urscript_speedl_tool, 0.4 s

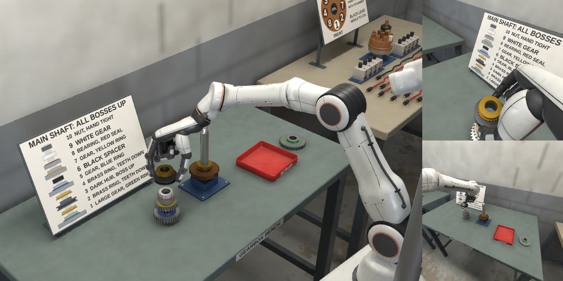R -127 1028 1412, -13 91 -40, -95 0 30, 41, tips 21 24 176, 21 109 178, 9 64 90, -14 60 80, -31 60 72. Base. Camera 1202, 1 54 84, 100 -1 0

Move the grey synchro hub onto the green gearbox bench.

speedl(in_tool([-0.037, -0.003, 0.077, 0.00, 0.00, 0.00]), a=5)
rq_move(206)
set_thumb([0.000, 0.000, 0.000])
set_index([0.000, 0.000, 0.000])
set_middle([0.000, 0.000, 0.000])
set_ring([0.000, 0.000, 0.000])
set_little([0.000, 0.000, 0.000])
set_base([0.000, 0.000, 0.000])
